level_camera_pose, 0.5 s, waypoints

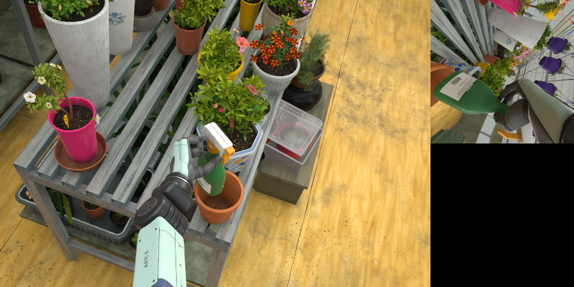R 57 771 529, 79 28 54, -57 -1 82, 23, tips 16 28 124, 23 66 125, 6 64 125, -10 43 56, -22 41 51. Camera 1053, 7 81 58, 100 -8 0
R514693382579528554443499582023t500500500i500500500m500500500r500500500l500500500

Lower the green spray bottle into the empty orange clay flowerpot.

R522693382583528548450499587008t501530488i498484495m500486494l501499501
